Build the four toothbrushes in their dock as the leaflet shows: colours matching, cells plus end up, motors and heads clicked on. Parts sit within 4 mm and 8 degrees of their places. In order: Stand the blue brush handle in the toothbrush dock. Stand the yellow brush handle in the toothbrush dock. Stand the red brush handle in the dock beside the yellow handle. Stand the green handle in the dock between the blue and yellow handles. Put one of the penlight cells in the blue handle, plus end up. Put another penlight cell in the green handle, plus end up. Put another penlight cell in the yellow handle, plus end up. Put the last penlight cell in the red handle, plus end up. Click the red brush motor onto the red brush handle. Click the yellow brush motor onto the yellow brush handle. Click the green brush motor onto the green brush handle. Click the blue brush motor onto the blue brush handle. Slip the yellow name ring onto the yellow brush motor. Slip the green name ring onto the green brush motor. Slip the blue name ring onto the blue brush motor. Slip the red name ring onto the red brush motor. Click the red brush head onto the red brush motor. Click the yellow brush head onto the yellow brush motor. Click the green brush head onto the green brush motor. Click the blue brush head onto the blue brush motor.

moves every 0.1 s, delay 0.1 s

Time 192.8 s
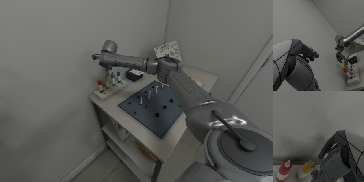C537 R446591426491600498472499596017t516527622i517575624m507547580r489543571e539552362 L382541305521575562471566430103t509510633i525388635m506387635r489387631e370603236 E468537

R550500484500511500500e544500499
R554504482500511500500e546501497
R554506482500510500500
R554507482499509500500
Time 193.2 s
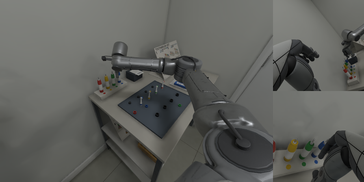C537 R468592419490599501487498599017t516527622i517575624m507547580r489544571e560551361 L382540305521575562471566430103t509510633i525388635m506387635r489387631e370603236 E468537

R554508482499508499500
R554509481499508499500
R554509481499508499500
R554510482499508499500e542490482
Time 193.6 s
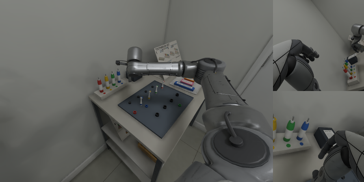C537 R487595412490600502498498600017t516527622i517575624m507547580r489544571e576551356 L382540305521575562471566430103t509510633i525388635m506387635r489387631e370603236 E468537

R553510482499508500500
R553510482499508500500
R553511481499508499500
R553511482500508499500
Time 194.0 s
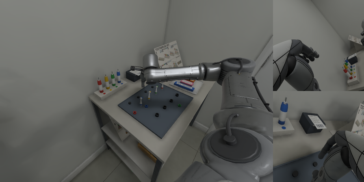C537 R510600405491600503510498599017t516527622i517575624m507547580r489544571e594547347 L382541305521575562471566430103t509510633i525388635m506387635r489387631e370603236 E468537

R553512482500509500500
R553512481499509500500
R552512481499508500500
R552512482500508499500
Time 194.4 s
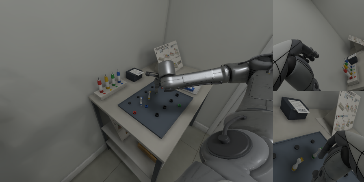C537 R535606397491599505524498597017t516527622i517575624m507547580r489544571e612536330 L382541305521575562471566430103t509510633i525388635m506387635r489387631e370603236 E468537

R552513482500509499500
R551514482500509500500
R551516482500510500500
R549517482500511500500
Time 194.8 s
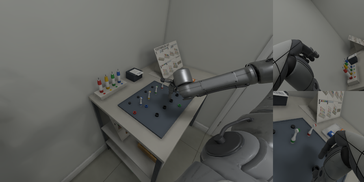C537 R554612391492599506535497594017t516527622i517575624m507547580r489544571e618526321 L382541305521575562471566430103t509510633i525388635m506387635r489387631e369603236 E468537

R541518485500510500500
R532519488500509500500
R519517493500507499500
R507513497
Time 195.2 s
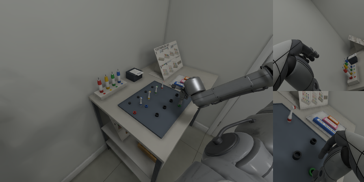C537 R571620385492599507548497588017t516527622i517575624m507547580r489544571e619519314 L382541305521575562471566430103t509510633i525388635m506387635r489387631e369603236 E468537

R501507498500501500500
hold
hold
hold
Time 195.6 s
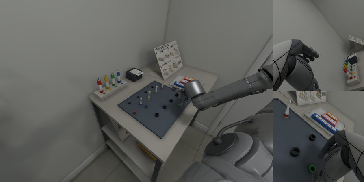C537 R571623385493599508549497587017t516527622i517575624m507547580r489544571e620521315 L382541305521575562471566430103t509510633i525388635m506387635r489387631e369603236 E468537

hold
hold
R499498499
hold
R499498499
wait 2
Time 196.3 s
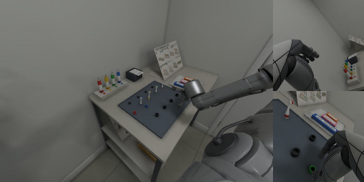C537 R571622385493599508549497587017t516527622i517575624m507547580r489544571e620521315 L382541305521575562471566430103t509510633i525388635m506387635r489387631e369603236 E468537

hold
R500504498
R500509498
R500514499
R499516499
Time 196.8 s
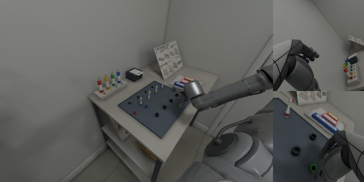C537 R571625385493599507549497587017t516527622i517575624m507547580r489544571e620524317 L382541305521575562471566430103t509510633i525388635m506387635r489387631e369603236 E468537

R499513499
R500508498
hold
R500500498
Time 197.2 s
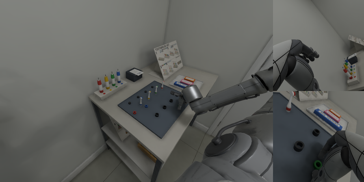C537 R571630385493599507549497587017t516527622i517575624m507547580r489544571e620527318 L382541305521575562471566430103t509510633i525388635m506387635r489387631e369603236 E468537

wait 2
R500500500t500502500i500498500
Rt501505500i501495500
Rt501505500i501495500
Rt501505500i501495500
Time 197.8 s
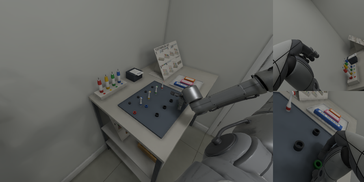C537 R571631385493599508549497587015t516529622i517573624m507547580r489544571e620527318 L382541305521575562471566430103t509510633i525388635m506387635r489387631e369603236 E468537

Rt501505500i501495500
Ri500495500
Rt501505500i500495500
Rt500501500i500498499
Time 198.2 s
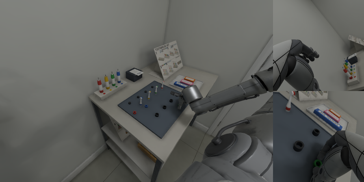C537 R571631386493599508549497587007t517535622i518569624m507547580r489544571e620527318 L382541305521575562471566430103t509510633i525388635m506387635r489387631e369603236 E468537

Rt500502499i501496498m500500498r500500499
Rm500500497r500500497
Rt500503499i500496499m500500496
Rm500500497r500500497
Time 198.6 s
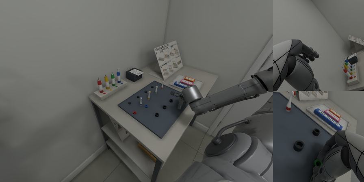C537 R571631385493599508549497587006t517535622i519568623m507547578r489544569e620527318 L382541305521575562471566430103t509510633i525388635m506387635r489387631e369603236 E468537

R500498498m500500497r500501497
R500495498
R499491499
R497486501500499500500
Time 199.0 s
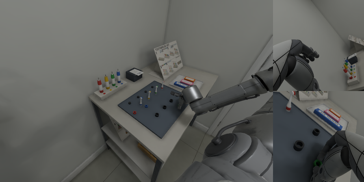C537 R571630385493599507549497587006t517535622i518568624m507547574r489544566e620526317 L382541305521575562471566430103t509510633i525388635m506387635r489387631e369603236 E468537

R489480505500498500500
R479477509500497500500
R471479511500497500500
R468481513500497500500
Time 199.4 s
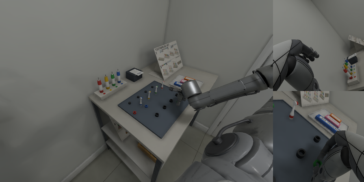C537 R566623388492599507547497588006t517535622i518568624m507547574r489545566e619525318 L382541305521575562471566430103t509510633i525388635m506387635r489387631e369603236 E468537

R467483514500497499500
R467484513500497499500e490518520
R467485513501497500500
R467485514501497500500
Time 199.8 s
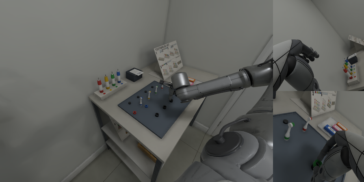C537 R553616393493600506543498590006t517535622i518568624m507547574r489545566e616532324 L382541305521575562471566430103t509510633i525388635m506387635r489387631e369603236 E468537

R467486514500498500500
R466486514500498500500
R466486514501497500500
R466487513
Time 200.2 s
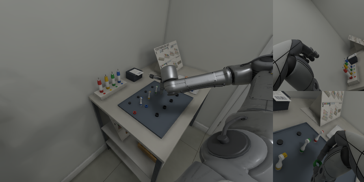C537 R538610400492600506540498592006t517535622i518568624m507547574r489545566e610539333 L382541305521575562471566430103t509510633i525388635m506387635r489387631e369603236 E468537

R467487513501498500500
R466487514500497500500
R466487514
R466487514501498500500
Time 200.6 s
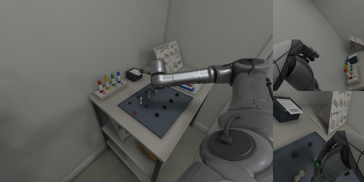C537 R522604407492600506536497593006t517535622i518568624m507547574r489545566e598547345 L382541305521575562471566430103t509510633i525388635m506387635r489387631e370603236 E468537

R466487514501498500500e469508520 Le501501501
R466488514501498500500e468505519
R466488514501497501500
R466488514t499503499m500501499
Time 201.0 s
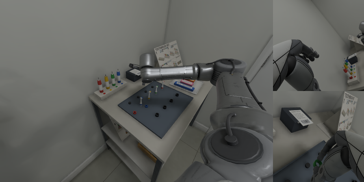C537 R509600413492600506534497594006t517535622i518568624m507547574r489545566e588549350 L382541305521575562471566430103t509510633i525388635m506387635r489387631e370603236 E468537

R466488514500498500500t499503499
R466489514501497500500t499503499
R466489514t499503499
R466489514501498500500t499503499
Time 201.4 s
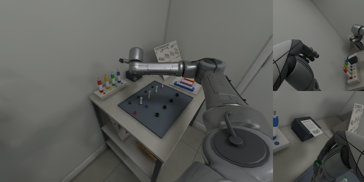C537 R493595420492599505529497596006t517535622i518568624m507548573r489545566e571551358 L382541305521575562471566430103t509510633i525388635m506387635r489387631e370603236 E468537

R466489514500497500500t499503499
R466490514t499503499
R466490514501498501500t499503499e462496507
R466490514502497500500t499503499
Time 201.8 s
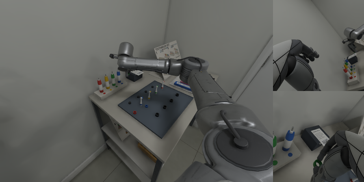C537 R480591426492600504527498596006t517535622i518568624m507548573r489545566e559552361 L382541305521575562471566430103t509510633i525388635m506387635r489387631e370603236 E468537

R466490514502497500500t499503499
R466492514501497501500t499503499
R466494515501497501500t499503499
R466495515501497500500t499503500
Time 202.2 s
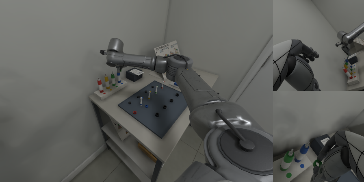C537 R465588433491600504523498597006t517535622i518568624m507548573r489545566e543550362 L382541305521575562471566430103t509510633i525388635m506387635r489387631e370603236 E468537

R469499513501497500500t499503500
R474503511502496501500t499503499
R485508507t499503499i501497499
R496510502t499503499
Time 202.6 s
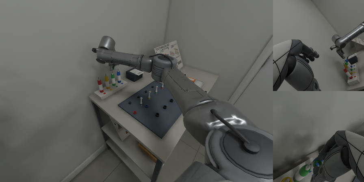C537 R452587439491600504518498598006t517535623i518567624m507548573r489545566e527549361 L382541305521575562471566430103t509510633i525388635m506387635r489387631e370603236 E468537

R502507500t499503499
Rt499503499
R501500499t499503499
Rt499503499
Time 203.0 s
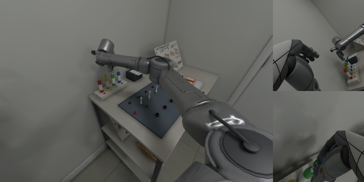C537 R450591439491599505517497598006t517535622i519567624m507548573r489545566e525551361 L382541305521575562471566430103t509510633i525388635m506387635r489387631e370603236 E468537

Rt499503499
Rt499503499
R502499499t499503499
R503499499t499503499
R502499498499500500500t499503499
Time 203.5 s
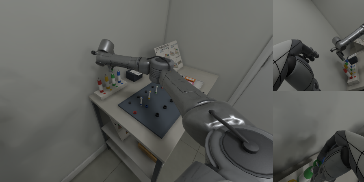C537 R450591440490599505517496598006t517535622i519567624m507548573r489545566e525551361 L382541305521575562471566430103t509510633i525388635m506387635r489387631e370603236 E468537

Rt499503499
Rt499503499
Rt499503499
R501499499501500500500t499503499
R501499499502500501500t499503499
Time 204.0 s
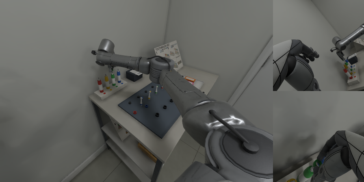C537 R450591439491599504517497598006t517535622i519567624m507548573r489545566e526551361 L382541305521575562471566430103t509510633i525388635m506387635r489387631e370603236 E468537

R502500498502500502500t499503499
R502500498502500503500t499503499
R502502499t499503499e502500500
R501504499t499503499
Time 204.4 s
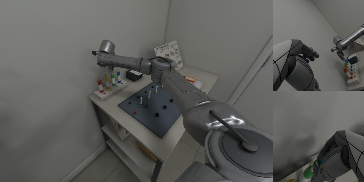C537 R450591439488599507517495598006t517535622i519567624m507548573r489545566e528552361 L382541305521575562471566430103t509510633i525388635m506387635r489387631e370603236 E468537

R501504499t499503499
R501505499t499503499
R501505499t499503499
R501505499t499503499
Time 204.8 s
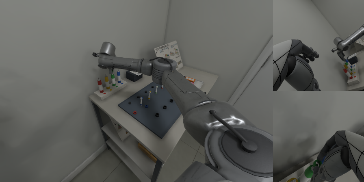C537 R450593439488599507517495598006t517535622i519567624m507548573r489545566e529553361 L382541305521575562471566430103t509510633i525388635m506387635r489387631e370603236 E468537

R501505499t499503499
R501505499t499503499
R501505498t499503499
R501504498t499503499
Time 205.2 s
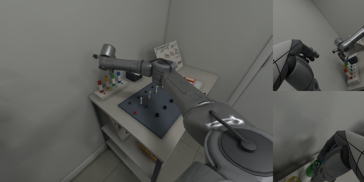C537 R450596439488599507517495598006t517535622i519567624m507548573r489545566e529554361 L382541305521575562471566430103t509510633i525388635m506387635r489387631e370603236 E468537

R501504499t499503499
R501505499t499503499
R501504499t499503499
R501502499t499503499
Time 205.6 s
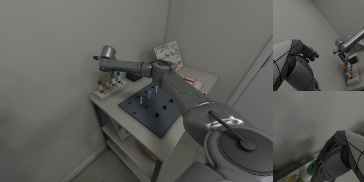C537 R450598439488599507517495598006t517535622i519567624m507548573r489545566e529556361 L382541305521575562471566430103t509510633i525388635m506387635r489387631e370603236 E468537

Rt499503499
Rt499503499
Rt499503499
Rt499502500i500498500
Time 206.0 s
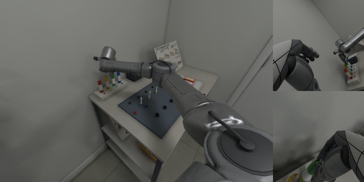C537 R450599439488599507517495598006t517535622i519568624m507548573r489545566e529556361 L382541305521575562471566430103t509510633i525388635m506387635r489387631e370603236 E468537

R501498499t500501500i500499500
Rt500499500i500501500
hold
Rt500499500i500501500
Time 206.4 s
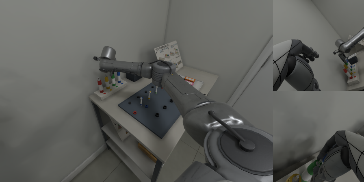C537 R450599439488599507517495598007t517535622i518568624m507548573r489545566e529556361 L382541305521575562471566430103t509510633i525388635m506387635r489387631e370603236 E468537

Rt500498500i500501500
Rt499495500i499505500
Rt499494500i499505500m500500503r500499503
R501496499t499495500i499504499m500499505r500499504
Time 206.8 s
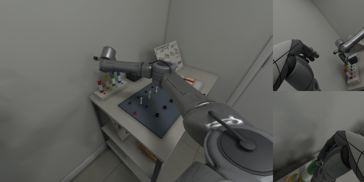C537 R450599439488599507517495598011t517532622i518570624m507548573r489545566e529556361 L382541305521575562471566430103t509510633i525388635m506387635r489387631e370603236 E468537

R501490499m500499505r500499504
R504484496500501500500m500500504r500500503
R509481491500502500500
R518484483500504500500
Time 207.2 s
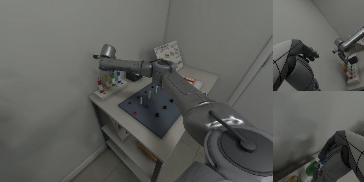C537 R451595438488599507518495598017t516528622i517574623m507547579r489543570e531554362 L382541305521575562471566430103t509510633i525388635m506387635r489387631e370603236 E468537

R531493474499506499500e531496503
R539501467499506499500
R543506463498506499500
R543509462498506499500
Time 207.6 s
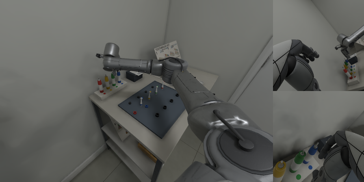C537 R462592429489599509525494597017t516528622i517574623m507547580r489544571e544553362 L382541305521575562471566430103t509510633i525388635m506387635r489387631e370603236 E468537

R542511462498506499500e542505494
R542512462498505499500e540501493
R542514463498505499500
R542515463498505499500
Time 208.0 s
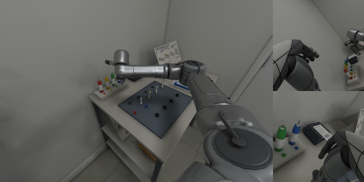C537 R482597411490599509534495594017t516527622i517574623m507547580r489544571e568555359 L382541305521575562471566430103t509510633i525388635m506387635r489387631e370603236 E468537

R542515463498505499500
R542517463498506499500e534500487
R541518463498506499500e532499486
R539520464498506499500e531500485
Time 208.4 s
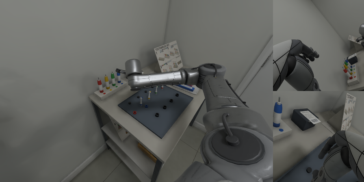C537 R499604396491599509541496591017t516527622i517574623m507547580r489544571e584555353 L382541305521575562471566430103t509510633i525388635m506387635r489387631e370603236 E468537

R537523467498506499500e528502485
R530527474498506499500e518505489
R518529484498504499500e508511494
R508527492499502499500
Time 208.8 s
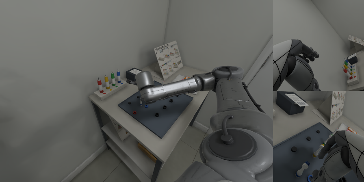C537 R512613385492599509548496588017t516527622i517574623m507547580r489544571e592556348 L382541305521575562471566430103t509510633i525388635m506387635r489387631e370603236 E468537

R503521496499501499500
R501512498
R500505498
hold
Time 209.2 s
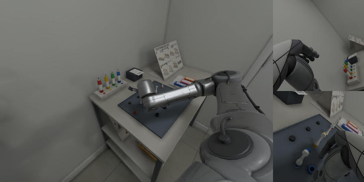C537 R514622383493599507550497587017t516527622i517574623m507547580r489544571e593561347 L382541305521575562471566430103t509510633i525388635m506387635r489387631e370603236 E468537

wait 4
R500499500
hold
hold
hold
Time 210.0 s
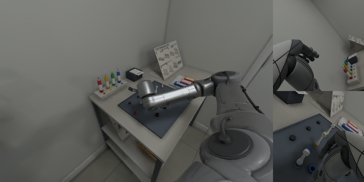C537 R514622383493599507550497587017t516527622i517574623m507547580r489544571e593561347 L382541305521575562471566430103t509510633i525388635m506387635r489387631e370603236 E468537

R500503499
R500508498
R500513498
R500516499
R500514499
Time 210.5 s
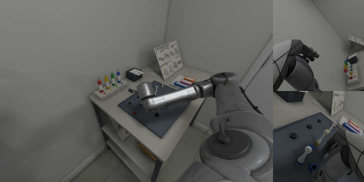C537 R514627383493599507550497587017t516527622i517574623m507547580r489544571e592564347 L382541305521575562471566430103t509510633i525388635m506387635r489387631e370603236 E468537

R500509499
hold
hold
hold
